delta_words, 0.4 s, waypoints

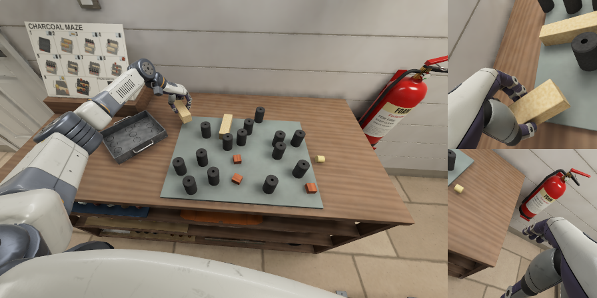R 569 338 121, 0 100 0, 21 0 98, 96, tips 15 -12 123, 21 106 124, 4 106 125, -13 107 122, -28 104 102. L -189 514 630, 0 100 0, -86 0 -51, 34, tips 15 -21 124, 24 -70 126, 6 -70 125, -10 -40 59, -21 -40 53. Base. Head 12 52. Camera 600, 0 79 61, 100 0 0

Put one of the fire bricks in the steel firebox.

R near 1 tipaway 0 L left 90 near 40 ccw 7 close 15t502471492i498516496m499515495r500499499l500499498 B500500500
